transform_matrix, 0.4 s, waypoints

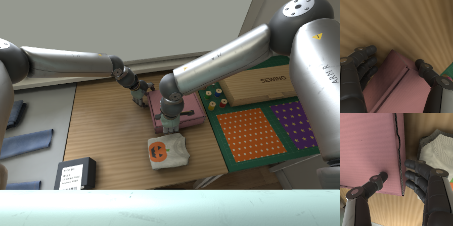R 470 7 80, 26 6 -96, -94 -20 -26, 32, tips 0 -26 144, 23 24 146, 0 24 146, -23 25 146. L 652 119 40, 29 -26 -92, 68 -62 39, 74, tips 0 47 145, 23 -45 147, 0 -45 147, -23 -45 147. Base. Head 0 57. Camera 126 1 700, 54 0 -84, 0 -100 0
right matrix: 0.208 -0.944 0.256 0.470 -0.978 -0.200 0.058 0.007 -0.004 -0.263 -0.965 0.080; gripper: 0.032; thumb: 0.000 -0.026 0.144; index: 0.023 0.024 0.146; middle: 0.000 0.024 0.146; ring: -0.023 0.025 0.146
left matrix: 0.669 0.685 0.290 0.652 0.744 -0.615 -0.261 0.119 0.000 0.391 -0.920 0.040; gripper: 0.074; thumb: 0.000 0.047 0.145; index: 0.023 -0.045 0.147; middle: 0.000 -0.045 0.147; ring: -0.023 -0.045 0.147
base: 0.000 0.000 0.000
head: -0.001 0.999

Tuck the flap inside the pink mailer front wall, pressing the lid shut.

right matrix: 0.208 -0.945 0.253 0.470 -0.978 -0.200 0.058 0.007 -0.004 -0.260 -0.966 0.075; gripper: 0.030; thumb: 0.000 -0.023 0.144; index: 0.023 0.023 0.146
left matrix: 0.669 0.685 0.290 0.652 0.744 -0.616 -0.261 0.119 0.000 0.391 -0.921 0.040; gripper: 0.075; middle: 0.000 -0.046 0.147
